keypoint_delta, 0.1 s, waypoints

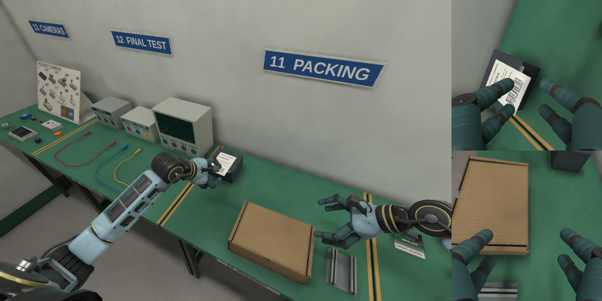R 277 500 260, -56 74 36, 39 -14 91, 79, tips 18 -48 131, 19 47 131, -19 48 132, -19 -48 131. L -41 518 451, 50 70 52, 2 59 -81, 29, tips 18 23 131, 19 -23 131, -19 -23 131, -19 23 131. Base. Camera 635, 0 67 74, 100 0 0

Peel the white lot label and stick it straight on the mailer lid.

R542487508493497495499502503t500500500i500500500m500501500r500500500 L515498508447511528477494519t500501499i500500500m500500500r500500500 B500500500
